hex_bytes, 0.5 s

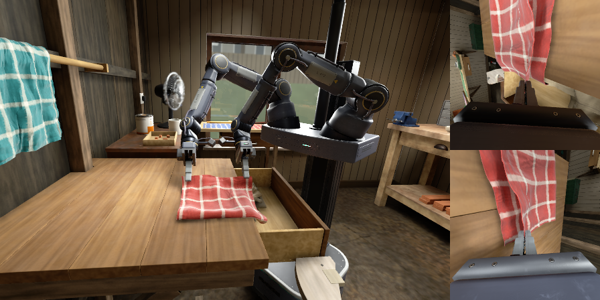R -119 315 689, 7 71 -71, 7 -71 -70, 2. L 91 314 729, 7 71 -71, -8 71 70, 2. Base. Camera 1156, 1 28 96, 100 -4 0

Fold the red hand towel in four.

8037958027DD7FB7FDFFF7FE87E7FD81A7EC811FFC800800800
